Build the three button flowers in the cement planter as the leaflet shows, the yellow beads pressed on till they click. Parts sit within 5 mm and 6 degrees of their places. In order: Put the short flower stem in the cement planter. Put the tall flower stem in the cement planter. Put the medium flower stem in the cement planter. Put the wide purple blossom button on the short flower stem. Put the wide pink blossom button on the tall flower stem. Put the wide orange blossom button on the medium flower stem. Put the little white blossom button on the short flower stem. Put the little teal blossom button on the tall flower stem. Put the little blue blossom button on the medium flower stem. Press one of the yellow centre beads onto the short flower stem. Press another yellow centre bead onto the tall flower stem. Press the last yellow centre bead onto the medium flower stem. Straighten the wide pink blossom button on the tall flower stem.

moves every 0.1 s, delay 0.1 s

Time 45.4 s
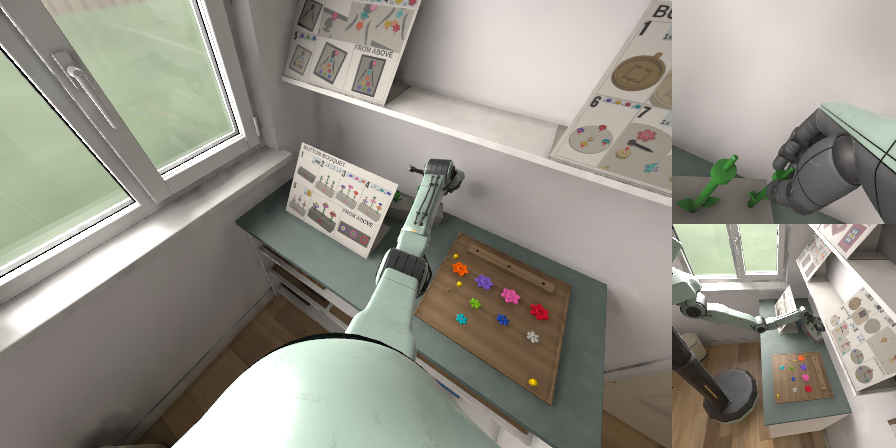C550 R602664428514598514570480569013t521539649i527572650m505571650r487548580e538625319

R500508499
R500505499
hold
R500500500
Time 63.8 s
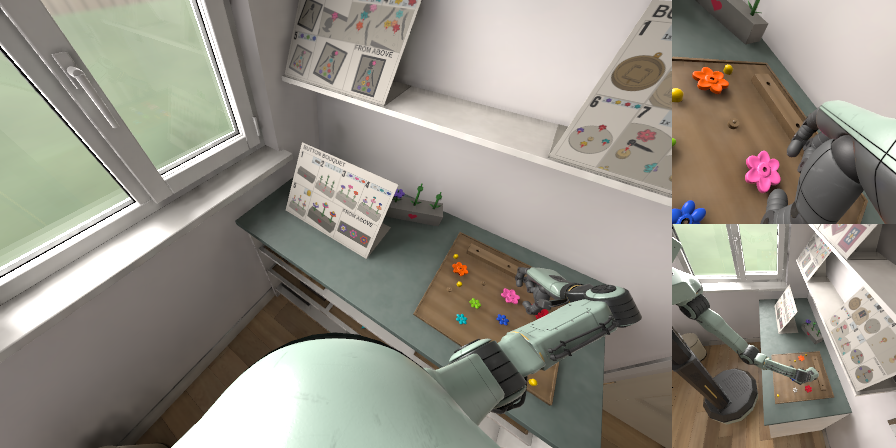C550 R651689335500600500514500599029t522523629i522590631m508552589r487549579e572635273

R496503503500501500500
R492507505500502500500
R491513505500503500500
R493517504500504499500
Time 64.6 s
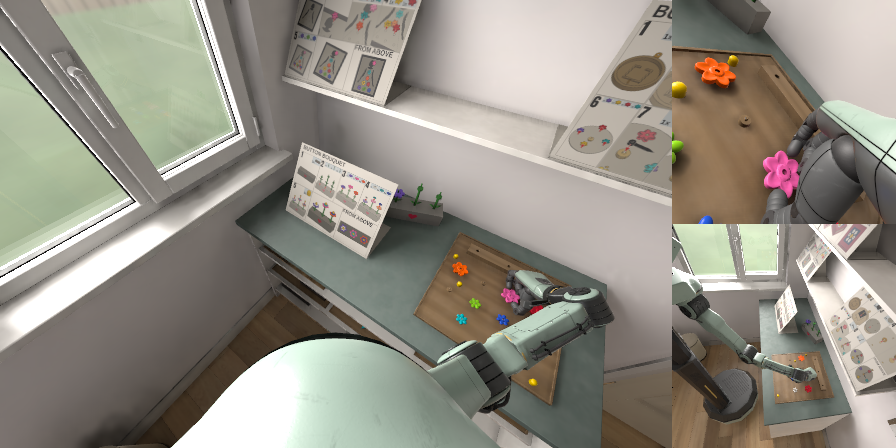C550 R647698338500600500519500598029t522523629i522590631m508552589r487549579e567639273

hold
hold
Rt500503500i500497500
Rt500505500i500496500
Ri501496500
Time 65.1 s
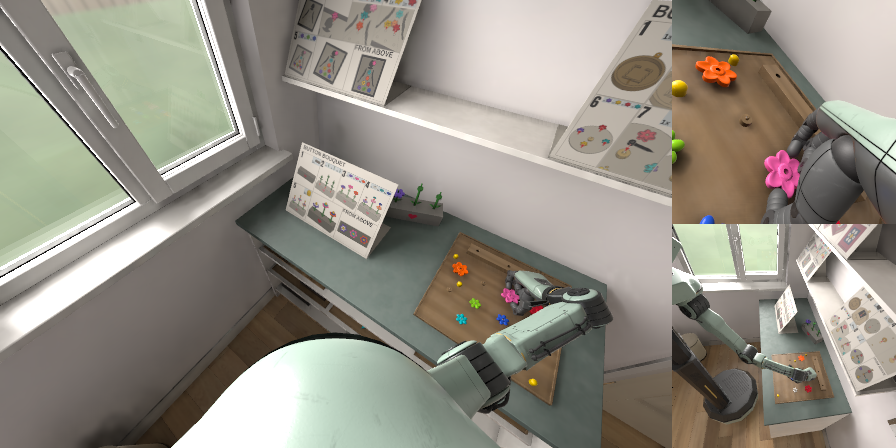C550 R647698338500600500519500598027t522524629i522588631m508552589r487549579e567639273

Rt500501500i501495500
Ri500499499
Rt500502499i500497499m500500499r500500499
Rt500506498i500496498m500500496r500500497
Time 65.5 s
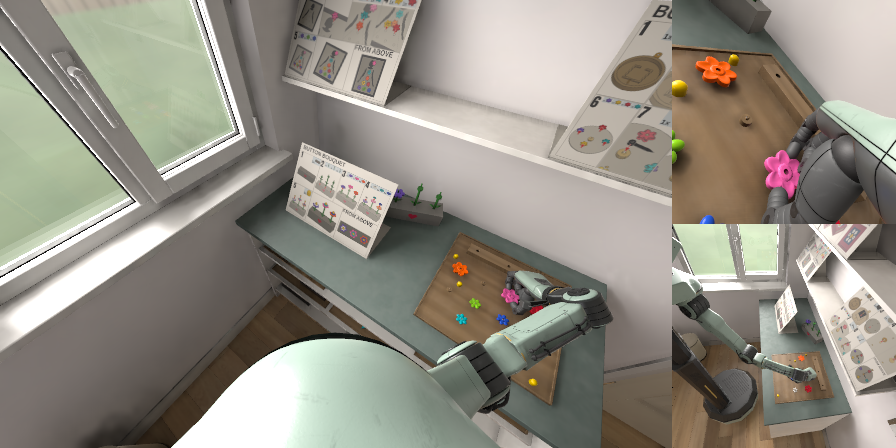C550 R647698338500600500519500598025t522525629i522585631m508552589r487549579e567639273

Rt501507498i501494498r500500496
R500497500m500500496
R500493500t501507498i501493498m500500496r500500497
R499486501m500500496r500500497
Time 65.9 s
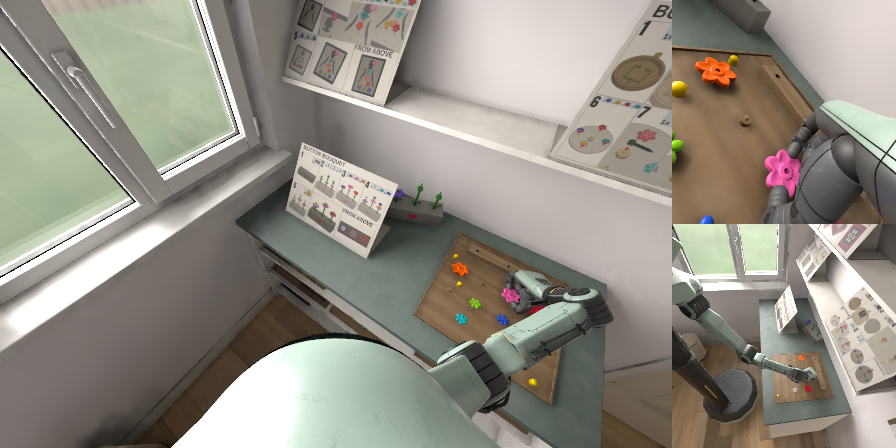C550 R647697338501600500519500598022t522527629i523584630m508552585r487549575e567639273

R499479502m500500496r500500497
R495472508501500500500m500500496r500501497
R489467517
R481467527501501500500m500500497r500501497
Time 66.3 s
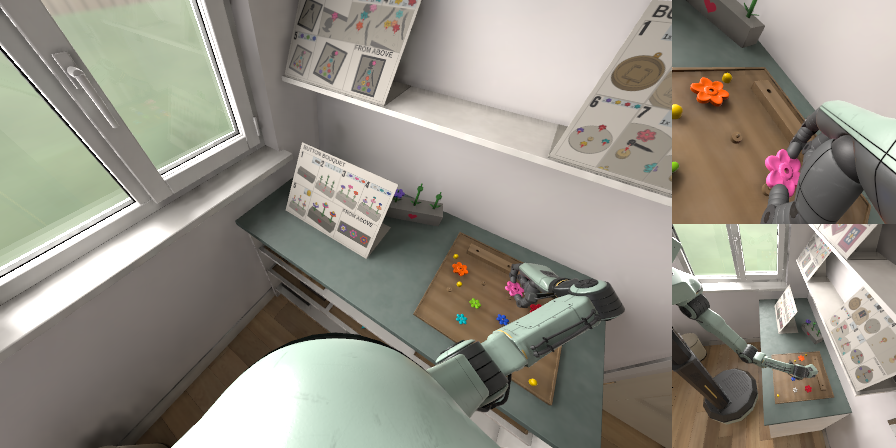C550 R646687340501600501519499598022t523528628i523584630m508553579r487549571e567639274

R476471535502501500500
R473475541502501500500m500501498r500501497
R472478543502501500500
R471481543503501500500
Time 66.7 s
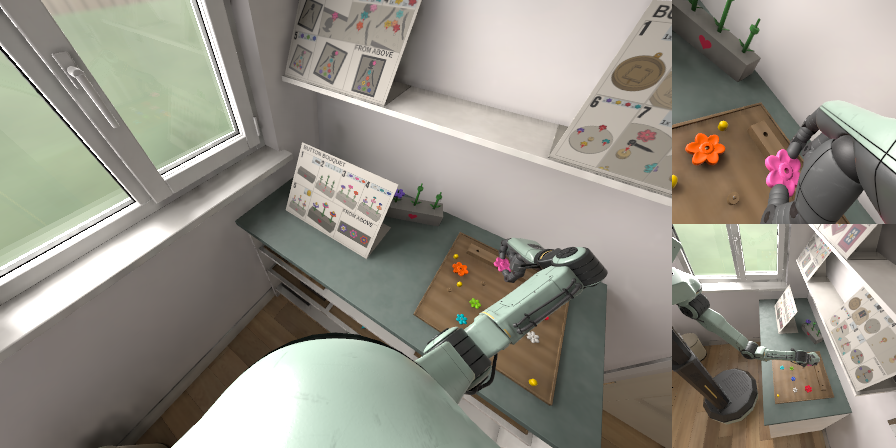C550 R635674356502600503521496598022t523528628i523584630m508553577r487550568e562640280

R471482543503500500500
R470483544503501500500
R470482544503501500500
R470483544503501499500
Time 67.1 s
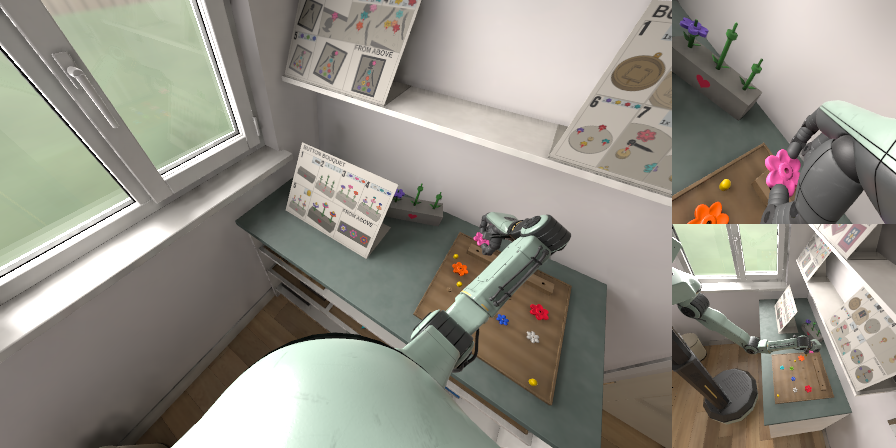C550 R622667376502600507523493597022t523528628i523584630m508554576r487551568e557640289

R471482544504501499500
R471482544504501499500
R471482543503501499500
R470483543503501500500
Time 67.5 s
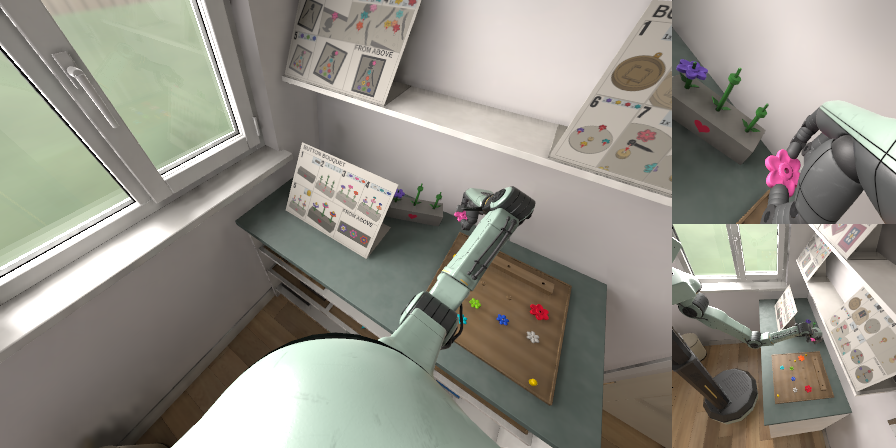C550 R610659395503599512524488596022t523528628i523584630m508554576r487551568e552638298

R470482544503501500500
R470483544503501499500
R471482544503501499500
R472483542503500499500
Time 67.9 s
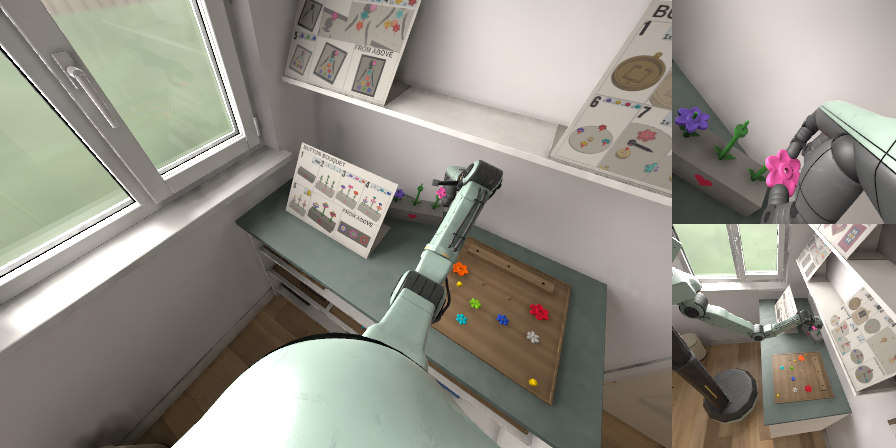C550 R596651415504599515525484595022t523528628i523584630m508554576r487551568e547632309

R474484539503500499500
R478487532
R484490523
R491494514
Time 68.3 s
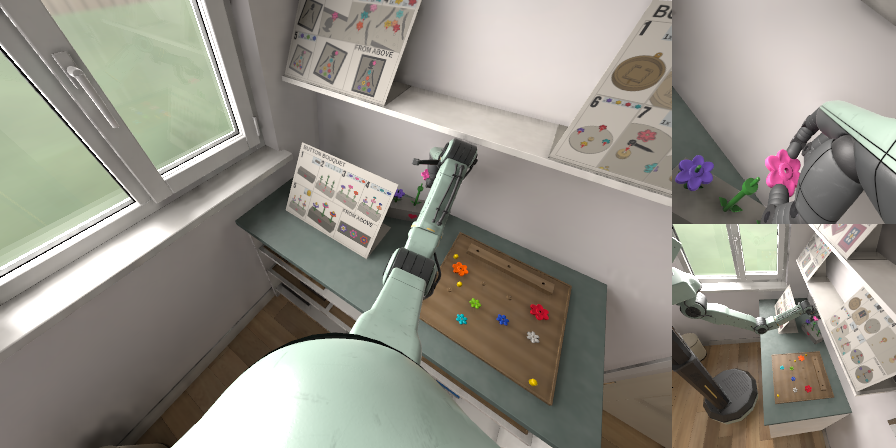C550 R586645431504598518526482595022t523528628i523584630m508554576r487551568e542624319

hold
R500499500
hold
hold
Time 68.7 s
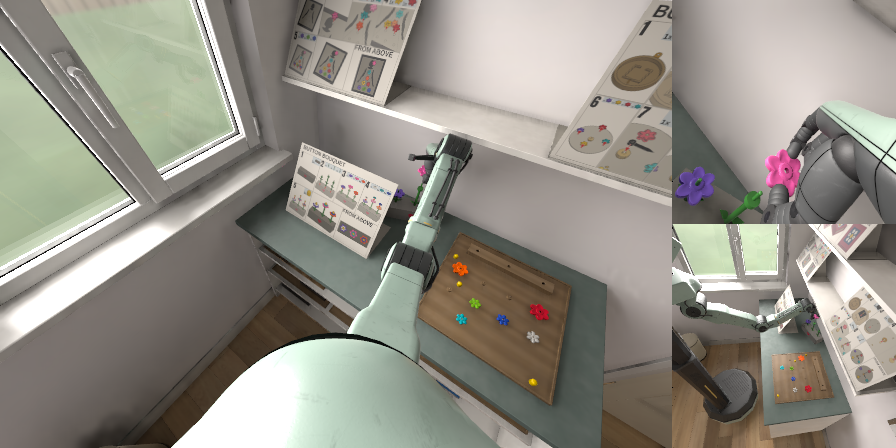C550 R584644433505598518526481595022t523528628i523584630m508554576r487551568e541622321

R500506500499500500500
R500514500498500501500
R500521500495499501500
R501525500494499501500
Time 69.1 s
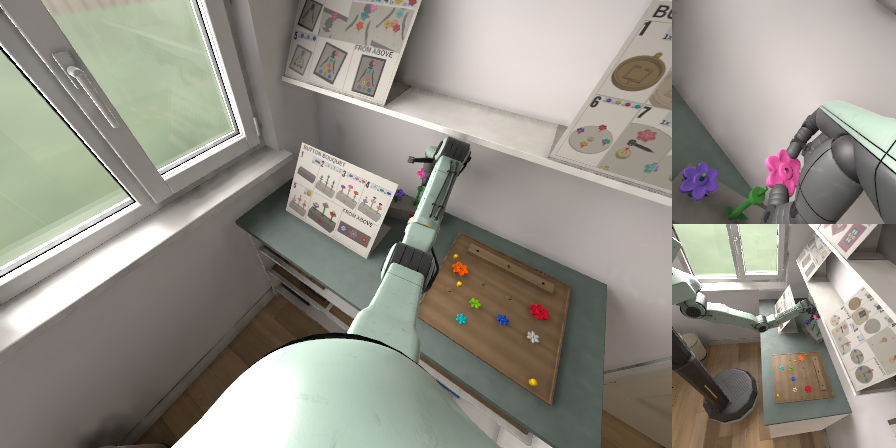C550 R584648433504599516526484595022t523528628i523584630m508554576r487551568e541622321

R500522500496500501500
R500517500
R500508500
hold
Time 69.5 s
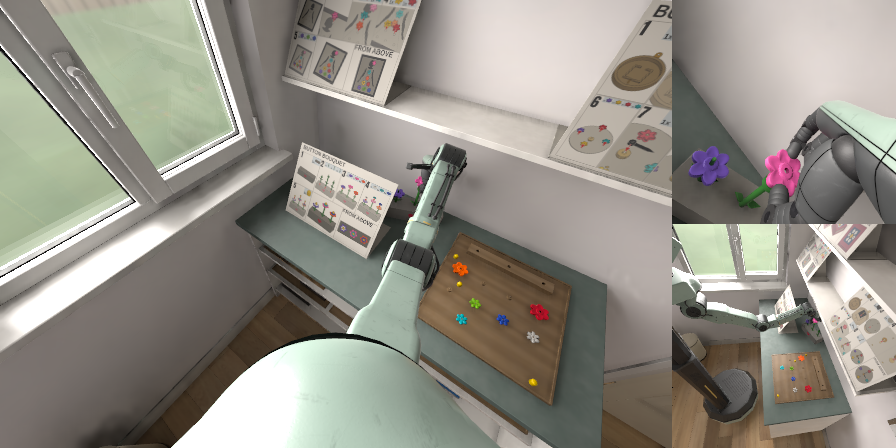C550 R585657433502599510525489596022t523528628i523584630m508554576r487551568e542620322

hold
hold
R500501499
hold
R500503499
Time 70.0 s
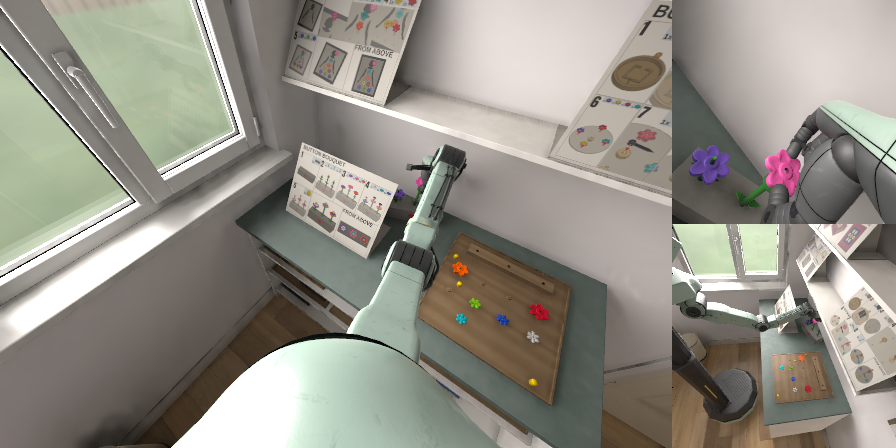C550 R585657433503599511525489596022t523528628i523584630m508554576r487551568e541621322

R500504500
R500506500
R500505500
R500505500
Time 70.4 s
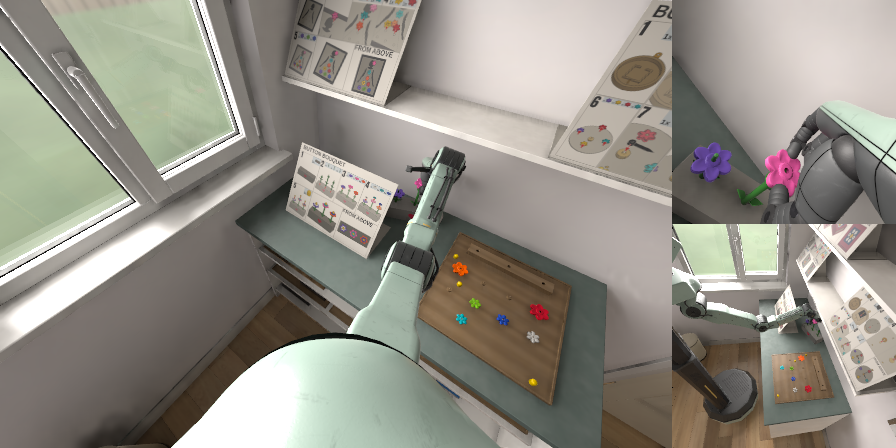C550 R585659433503599511525489596022t523528628i523584630m508554576r487551568e541621321

R500504500
R500504500
R500505500
R500505500
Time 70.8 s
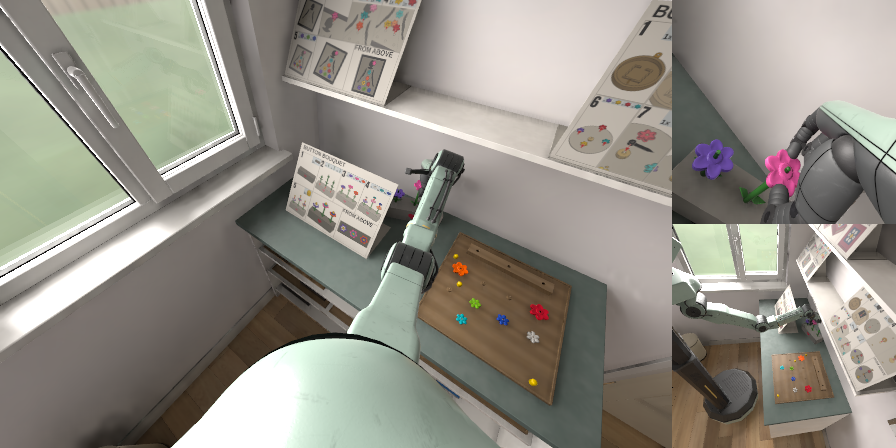C550 R585661433503599511525489596022t523528628i523584630m508554576r487551568e541622321

R500504500
R500502500
hold
hold
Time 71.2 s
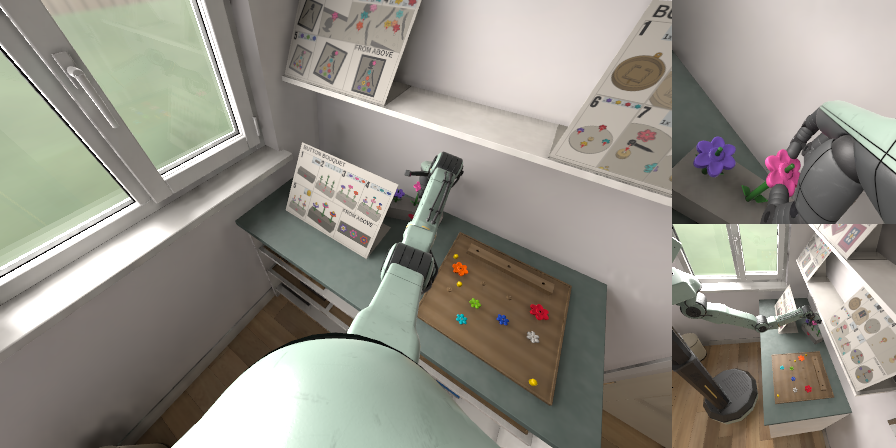C550 R585663433503599511525489596022t523528628i523584630m508554576r487551568e541622321

Rt500503499i501496499r500501500
R500500500t500501500i500499500r500501500
Rt500499500i500501500r500499500
Rr500499500
Rt500498500
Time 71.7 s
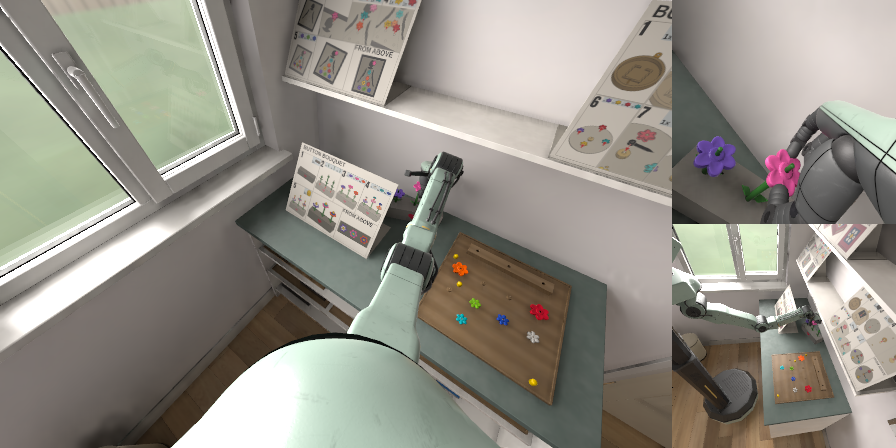C550 R585663433503599511525489596024t523527629i522586630m508554576r487551568e541622321

Ri500501500
Rt500496500i500503499
R500499500i499504500
R500494500m500500501r500500501
R500489499i500501500m500499506r500499506
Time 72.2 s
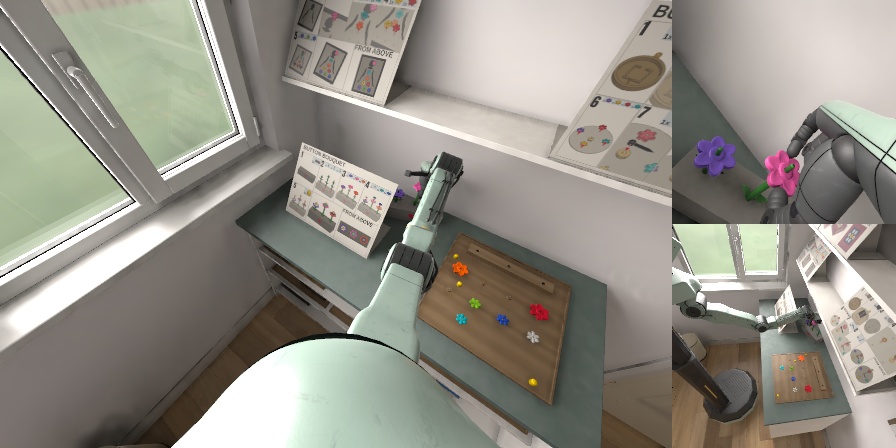C550 R585663433503599510525489596029t523523629i522589630m508554576r487550567e541622321

R503490493499499500500t499500500m500500507r500498509
R508494486499497500500m500500507r500498508
R516498476499495500500m500500507r500499506
R521501466499493500500m500499506
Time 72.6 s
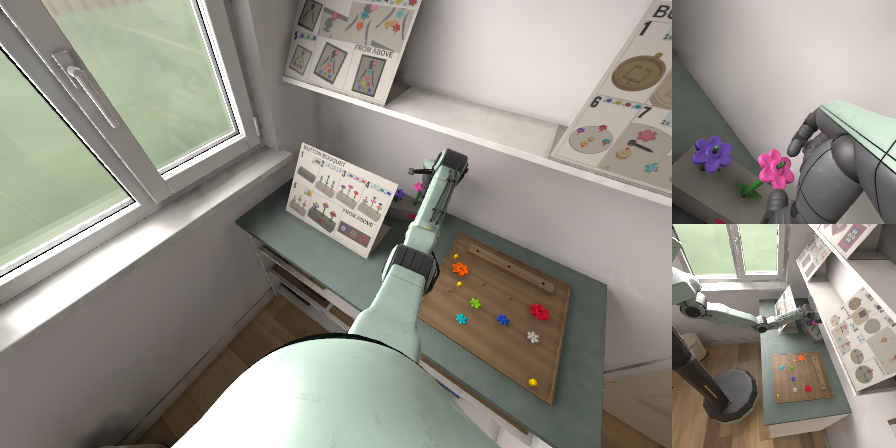C550 R586659430503599510523490597030t522523628i522590630m508553583r487548576e543623319

R523504459498491501500
R524507456498489501500
R524513455498487500500r500500501
R522519455497486500500
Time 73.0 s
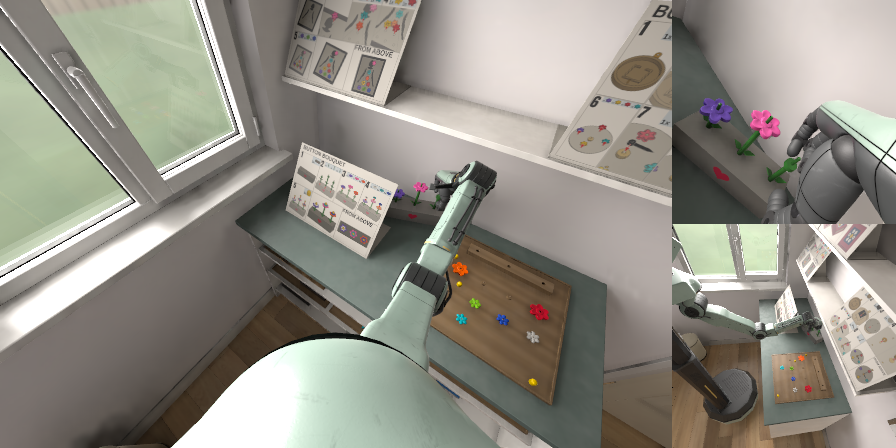C550 R596660413502600509510491599029t522523628i522590630m508552589r487548579e549629310

R520522457497486501500
R519526459497486501500
R518528459497486500500
R518528459497486500500
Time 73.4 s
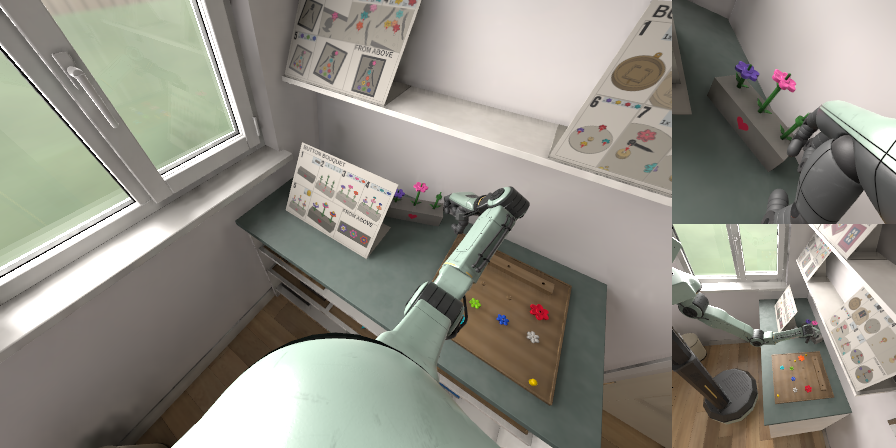C550 R605670394501600506489495599029t522523628i522590630m508552589r487548580e555633301

R517527459497487501500
R517526459497489501500
R516524461497491500500
R514520466498492500500
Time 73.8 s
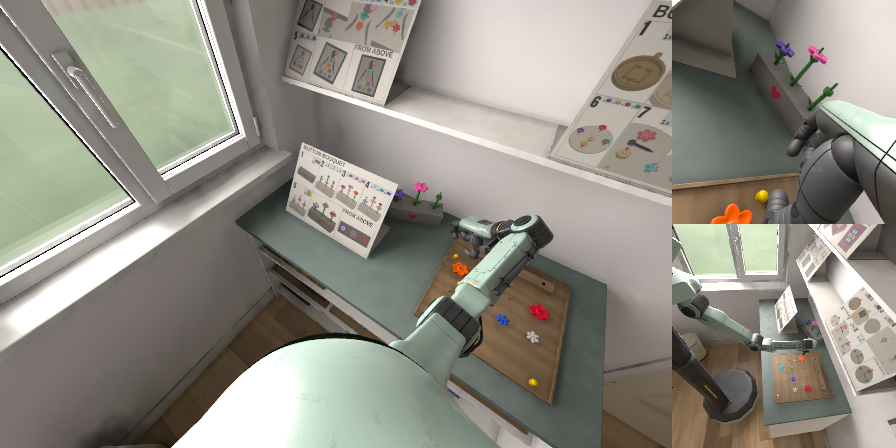C550 R613682376500600502470498595029t522523628i522590630m508552589r487548580e561634293

R510515475499495500500
R507510483499497500500
R503505492
R501501498
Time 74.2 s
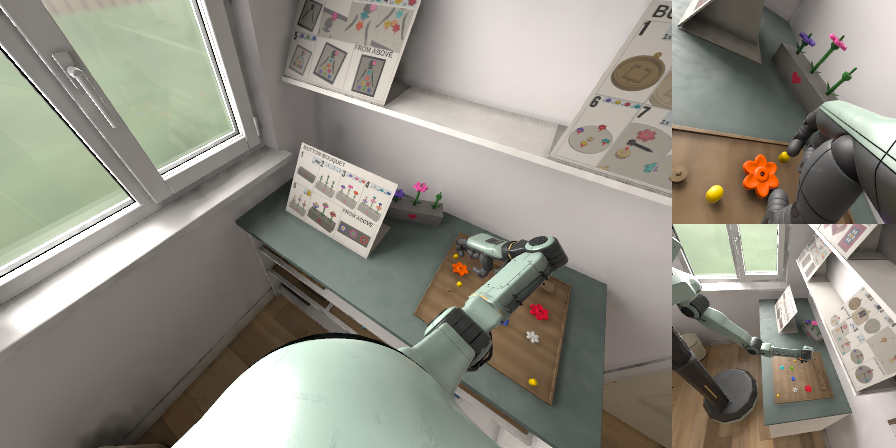C550 R617689364500600501462499593029t522523628i522590630m508552589r487548580e564635288

R500500500
hold
R499500500
R495503501
R490507501
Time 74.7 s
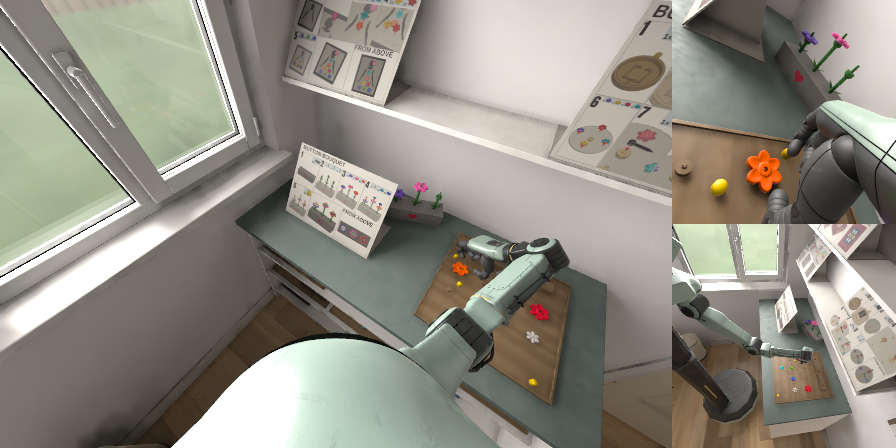C550 R618689363500600500462500592029t522523628i522590630m508552589r487548580e564635288

R490512501
R492517500
R496516500
R498513500
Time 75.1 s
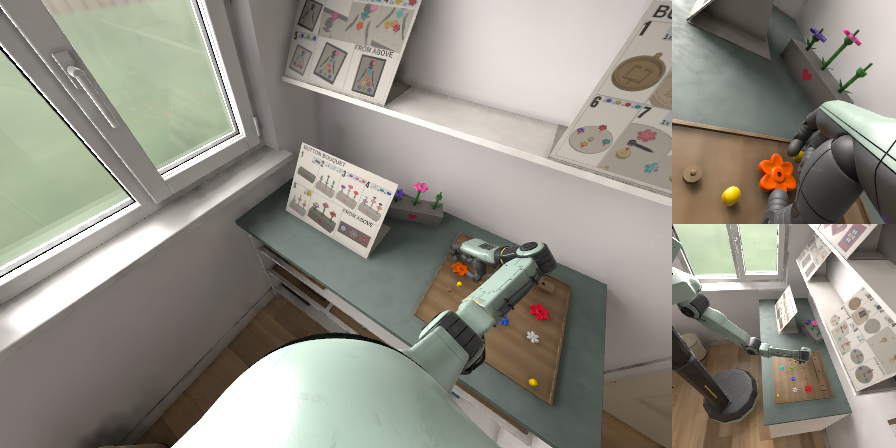C550 R614695363500600500462500592029t522523628i522590630m508552589r487548580e561638287

R499507500
R500503500
hold
hold
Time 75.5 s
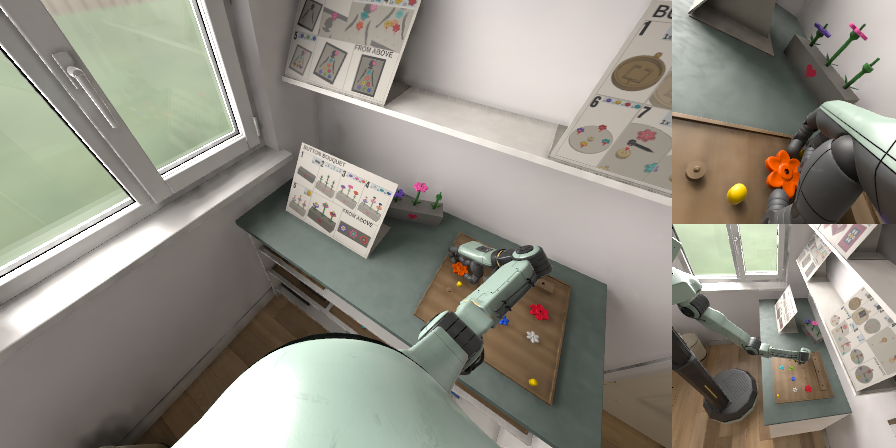C550 R614698364500600500462500592029t522523628i522590630m508552589r487548580e561638287

Rt500501500i500498500
R500500500500499500500t500505500i500495500
hold
Ri500496500
Rt500499500i500499500
Rt500502499i500497499m500500498r500501498
Rt501505498i501495498m500500496r500500496
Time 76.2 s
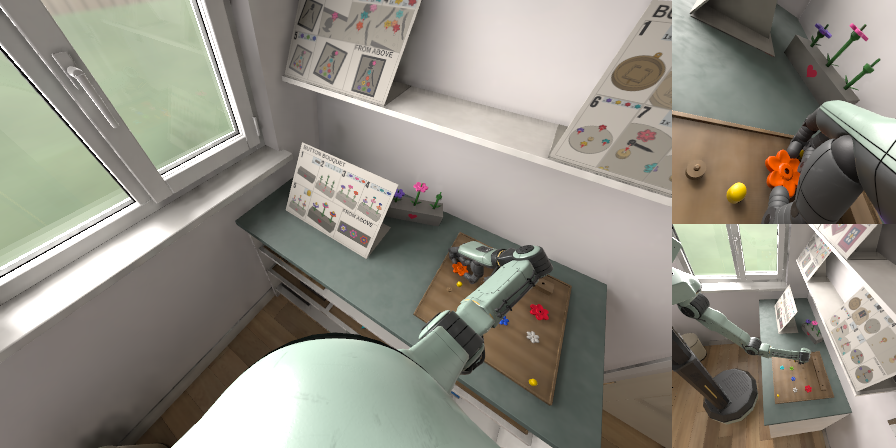C550 R614698363500600500461500592024t522526629i522586630m508552589r487548580e561638287

Rt501506498i501495498
R499499500t501506499i501494499m500500496r500500496
R499495500m500500496r500500497
R500492500t500506499i501494499m500500496r500500497
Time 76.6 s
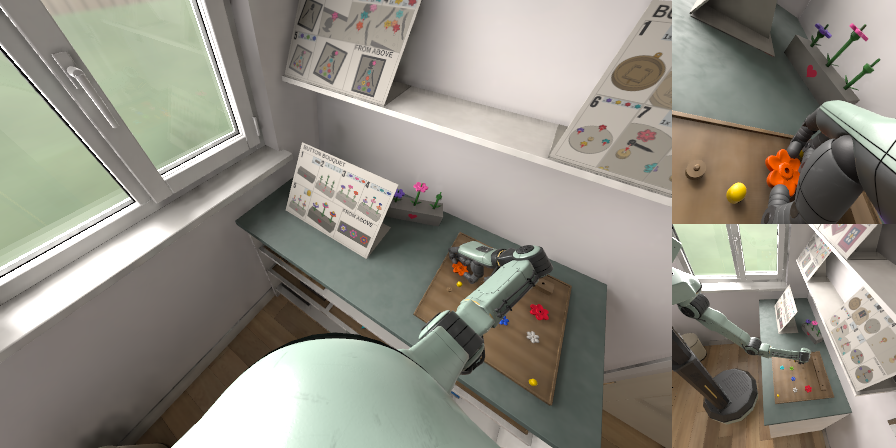C550 R614698363500600500461500592022t522527628i523585630m508552585r487548575e561638287

R500489502500501500500t500507499i501493498m500500496r500501497
R499487506m500500496r500501497
R498485515501503500500
R497481525502505500500m500501497r500501497
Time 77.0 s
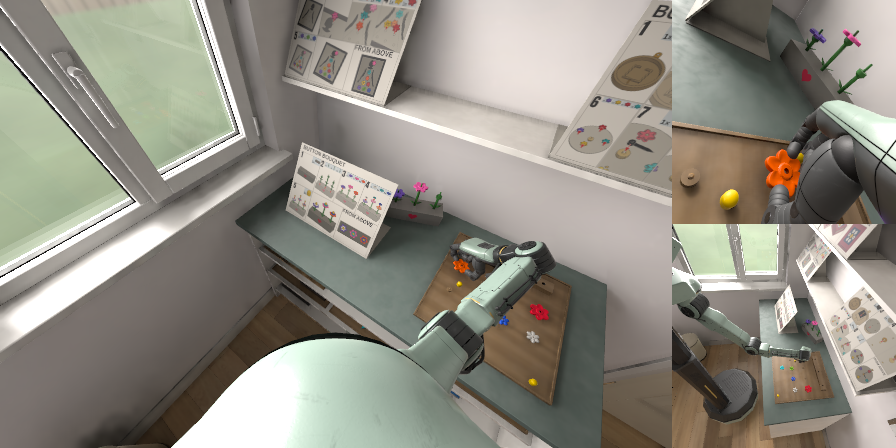C550 R614693365500600500462500592022t522527629i523584630m508552579r487549571e561638288

R496476533503508500500
R496473539504511500500
R494472541505513500500m500501499r500502499
R494471541506514500500
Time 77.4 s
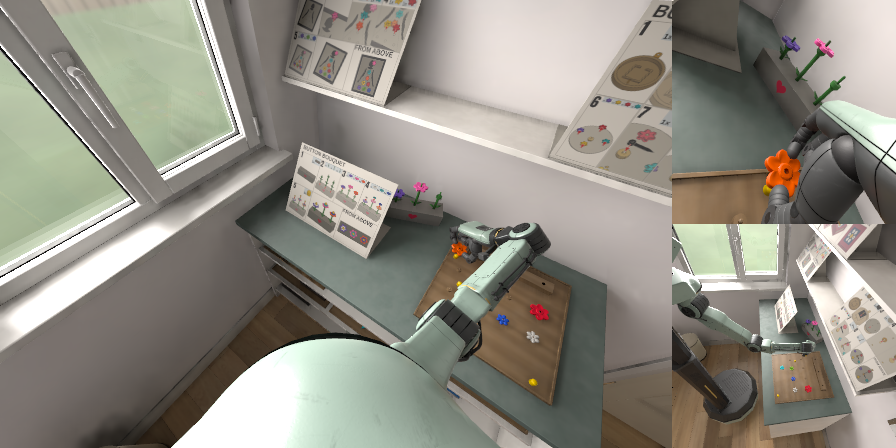C550 R612684379500600504473496596022t522527629i523584630m508553577r487550569e560635293

R494471541506515500500
R493471542506515500500
R492472542507515500500
R492472541507515500500
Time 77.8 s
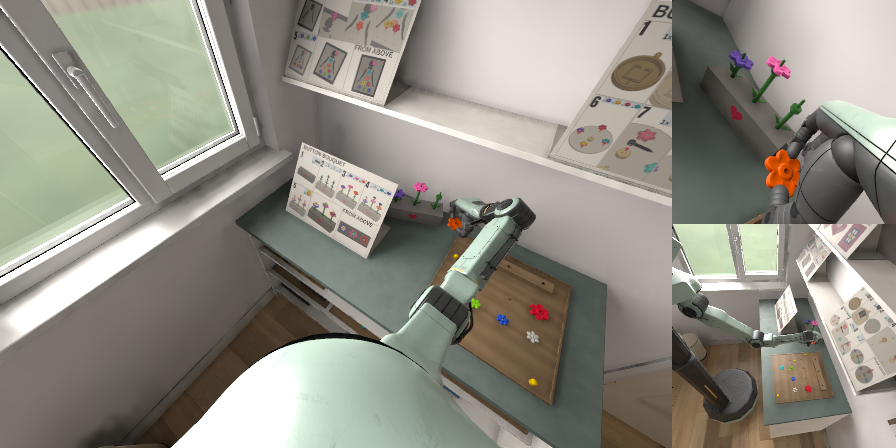C550 R609671397501599512495488599023t522527629i523584630m508554576r487552568e556633300

R492471541506514500500
R492471540505513500500
R492474538505511499500
R492477533504509499500
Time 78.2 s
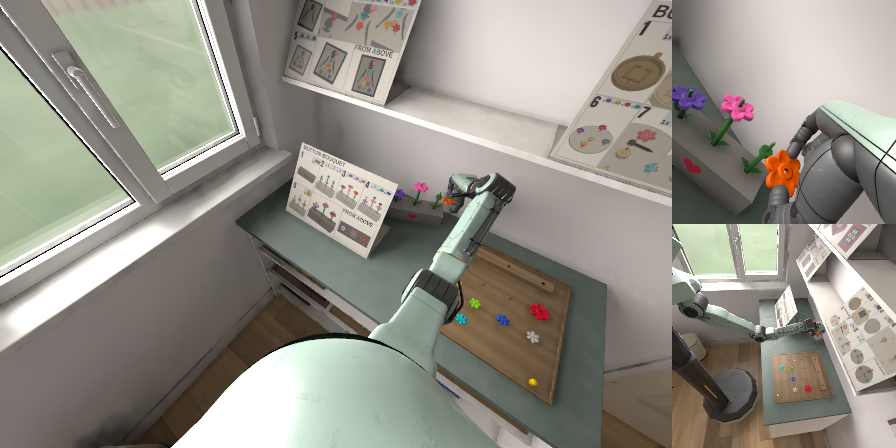C550 R606658416503598520516480597023t522527629i523584630m508554576r487552568e552628309

R494483525503506500500
R496488517502503500500
R499495508
R500498502500501499500
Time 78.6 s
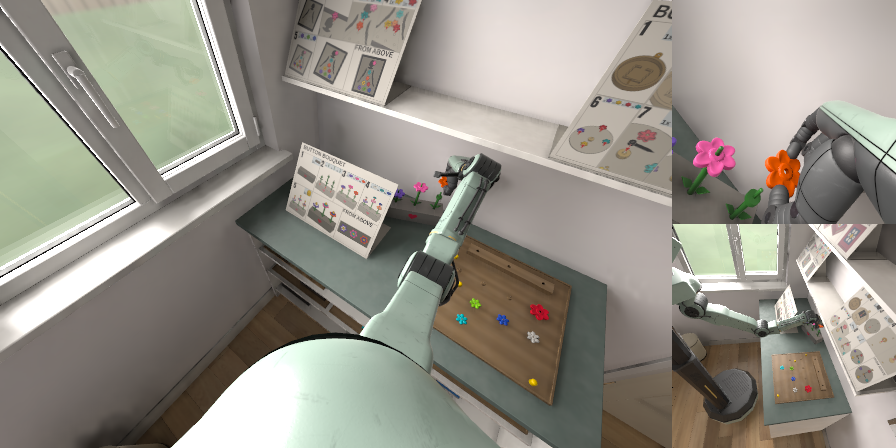C550 R603651427505597523525476594023t522527629i523584630m508554576r487552568e550622315

hold
hold
R500505500499500500500
R500510500496500501500
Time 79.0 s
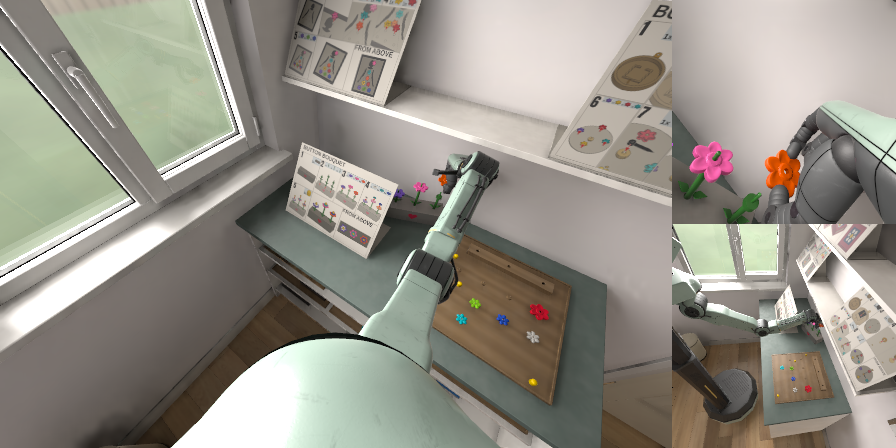C550 R603650428506597523526476594023t522527629i523584630m508554576r487552568e550622316

R500514501493499502500
R500516502492499502500
R500516501492500502500
R500515500492500502500
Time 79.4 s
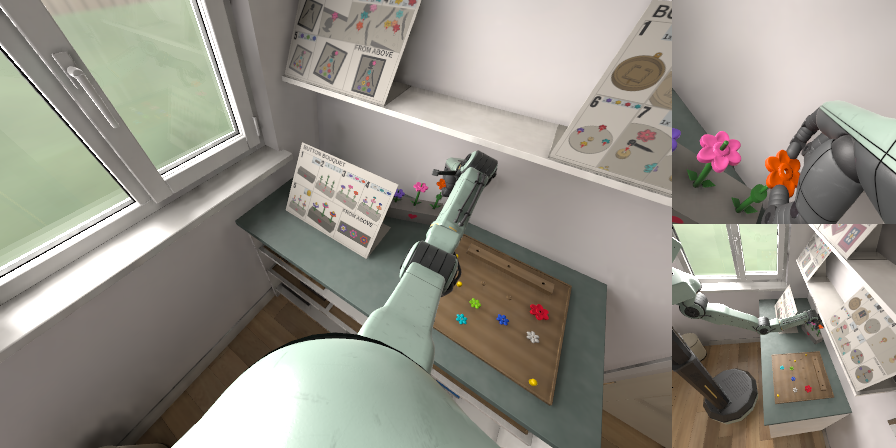C550 R603656428504599514526485595023t522527629i523584630m508554576r487552568e551616319

R500514500
R500512500
R500507500
hold
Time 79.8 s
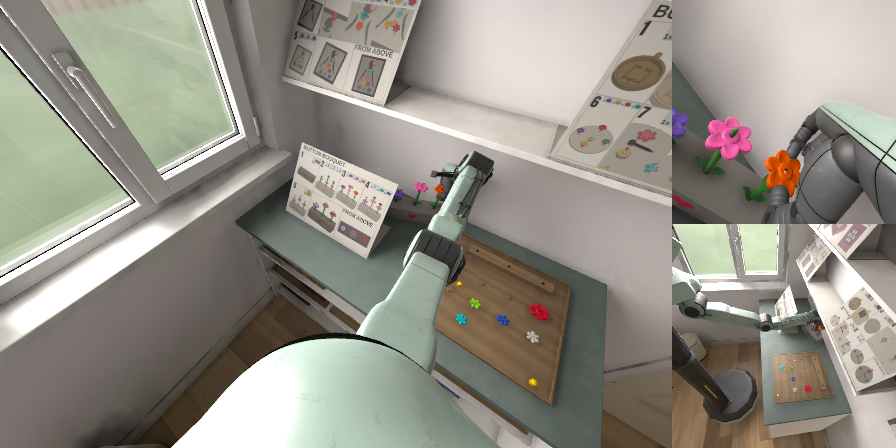C550 R603663428502600507526493596023t522527629i523584630m508554576r487552568e552611321

R500500500499500500500
hold
hold
hold
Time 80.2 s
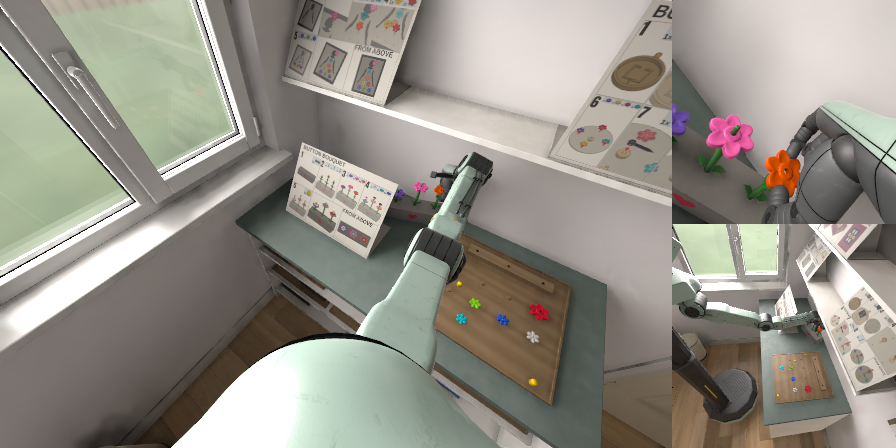C550 R603663428502600506526493596023t522527629i523584630m508554576r487552568e552610322

hold
R500500499
R500502500
R500505500
R500505500
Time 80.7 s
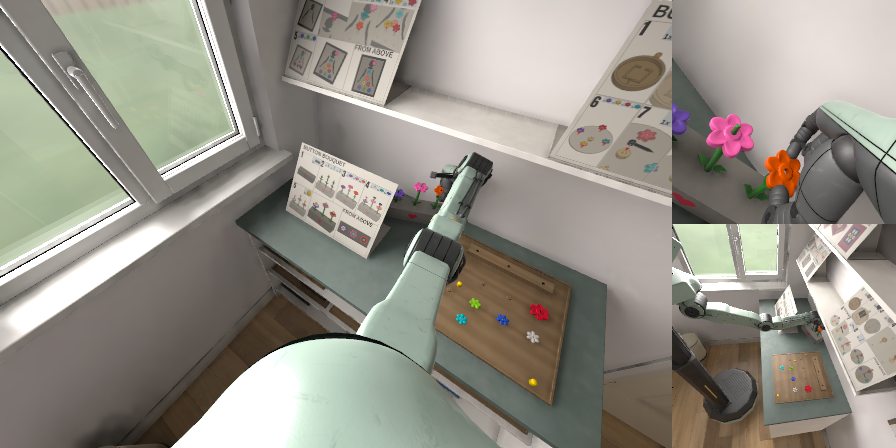C550 R603664428502600506526493596023t522527629i523584630m508554576r487552568e552611322

R500505500
R500505500
R500504500
R500505500
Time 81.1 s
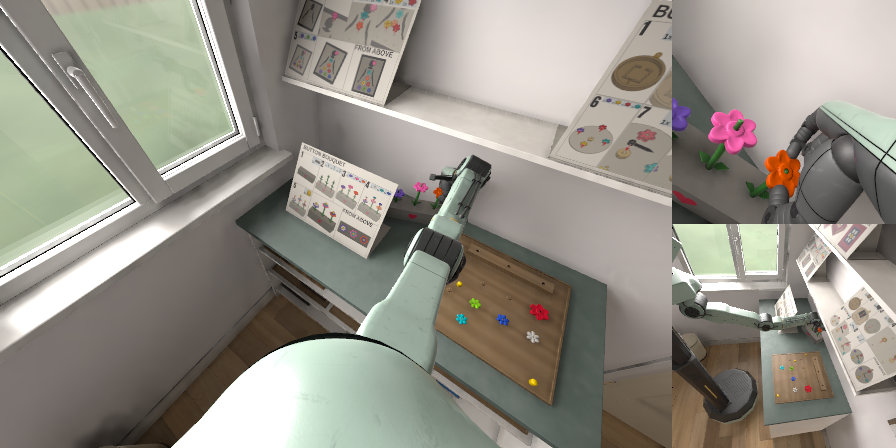C550 R603666428502600506526493596023t522527629i523584630m508554576r487552568e552610322

R500505500
R500505500
R500504500
hold
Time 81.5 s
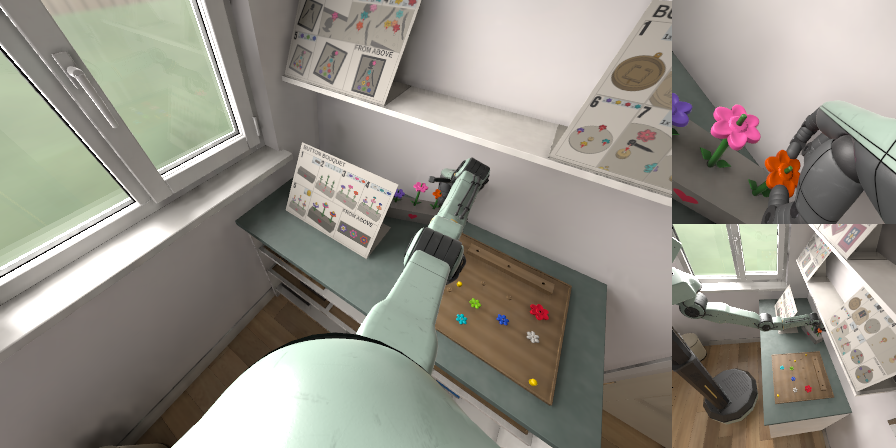C550 R604668428502600506526494596023t522527629i523584630m508554576r487552568e552610322

hold
hold
Rt501504498i501496499
Rt500501500i500499500
Rt500499500i500501500
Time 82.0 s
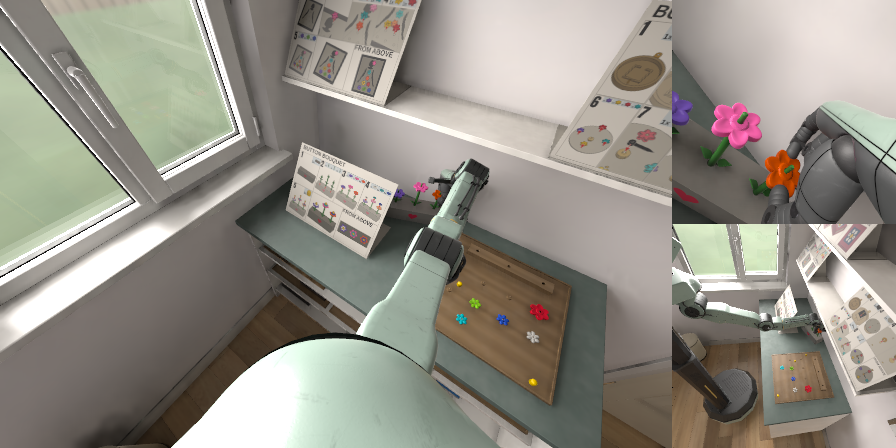C550 R604669428502600506526493596023t522527629i523584630m508554576r487552568e552610322

hold
Rt500499500
Rt500498500i500501500
Rt499496500i499504499
R500498500t499495500
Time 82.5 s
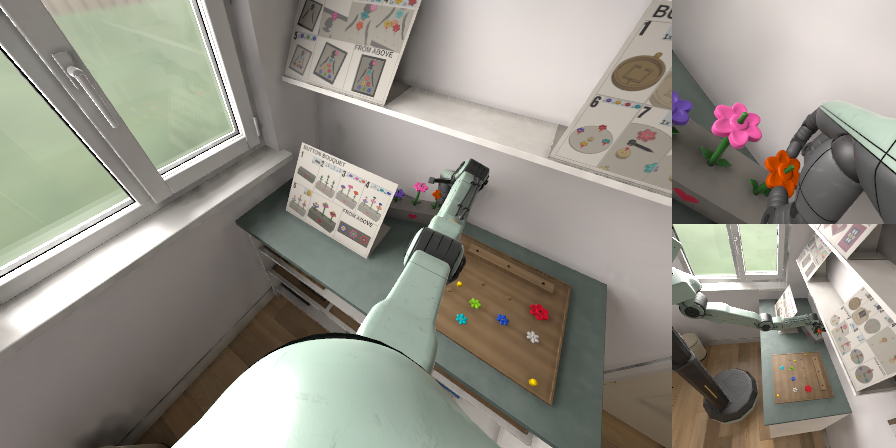C550 R604669428502600506526493596025t522526629i523586630m508554576r487552568e552610322

R500494500t500498500i500502500m500499503r500499502
R500489498m500499507r500498506
R504490492i500500501m500500507r500499506
R510494484t500501499m500500507r500499507
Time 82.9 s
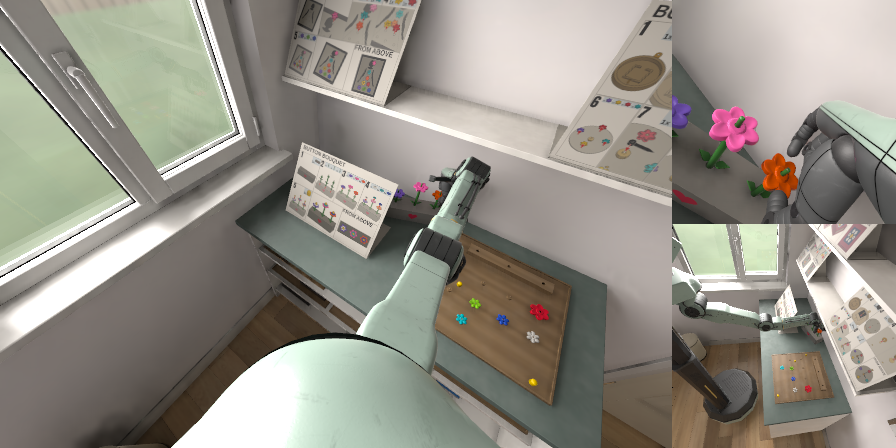C550 R604666428502600507526493596030t522522629i522589630m508553579r487551570e552611322

R516498472m500500506r500499506
R521500463m500499505r500498505
R525502456
R526502453m500500502
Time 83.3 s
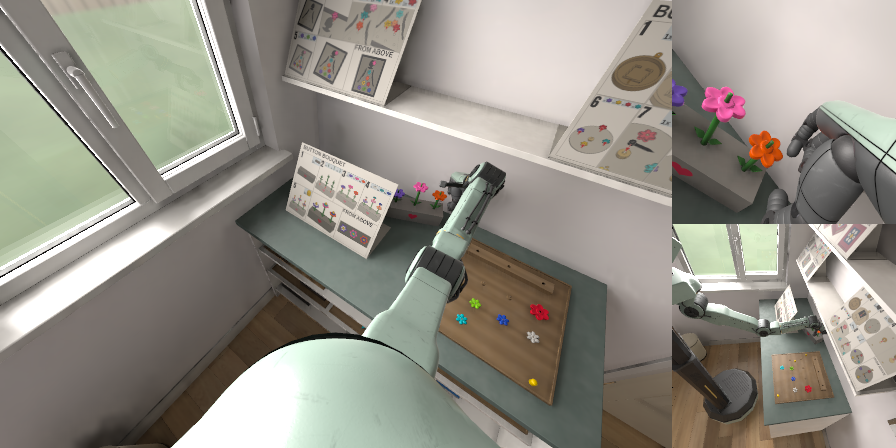C550 R610665416502600507526493596029t522523628i522589631m508553588r487549579e554620314

R526504452498500501500
R525506452
R524509451
R523511450498499500500
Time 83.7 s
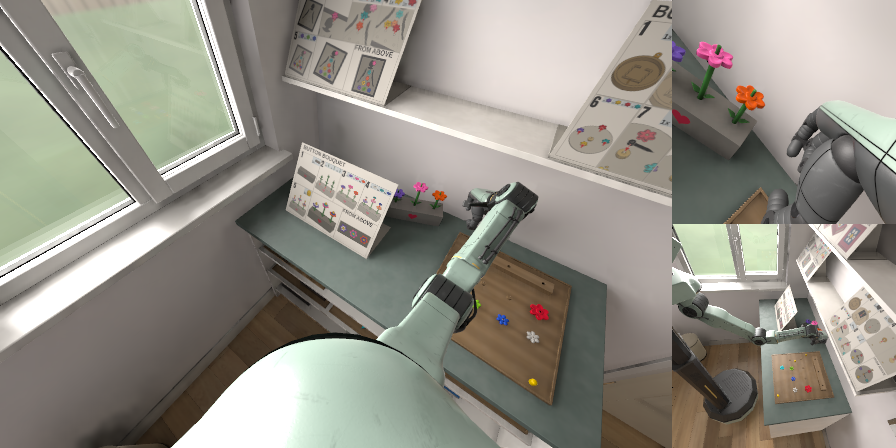C550 R621666396502600506526494596029t522523628i522589631m508553590r487548580e558629302

R521513451
R519514451498500501500
R518517450
R517517451
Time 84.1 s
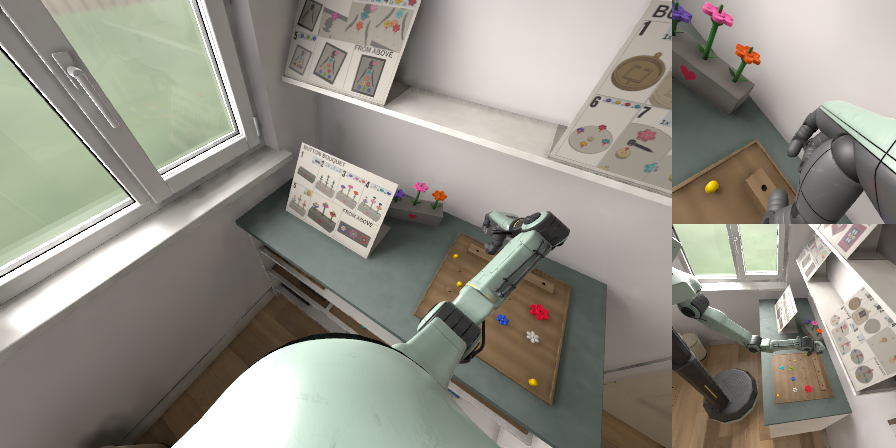C550 R630672374501600504526496597029t522523628i522589631m508553590r487548580e560636290

R516517450498499501500
R515516450
R514515450
R514515450499500500500
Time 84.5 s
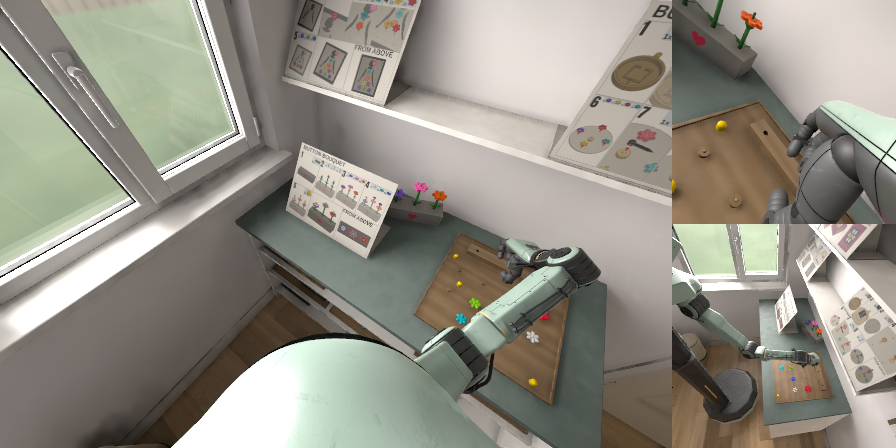C550 R638679352501600503525497597029t522523628i522589631m508553590r487548580e562642279

R515513450498500500500
R515511450
R515510449
R515509449499500501500
